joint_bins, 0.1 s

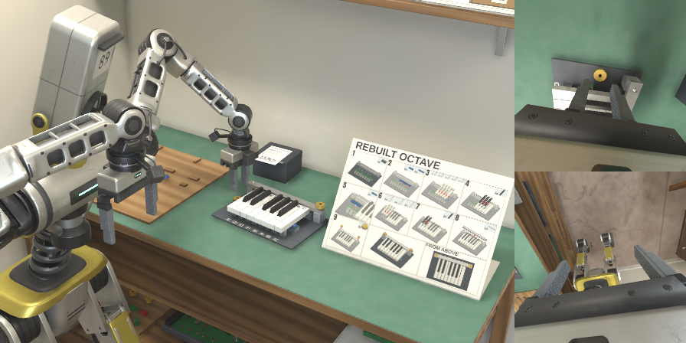R joints 140 35 -99 106 -46 98 -109, 322 -113 341, 0 0 -100, 0 -100 0, 110. L joints 32 134 -76 115 117 -48 145, 144 554 71, 0 0 -100, 18 98 0, 35. Torso joints 407. Base. Camera 1093 -970 1033, -45 77 -46, 86 51 2

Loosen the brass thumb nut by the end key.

128 128 128 128 128 128 128 255 130 123 135 124 125 120 104 80 128 128 128 128
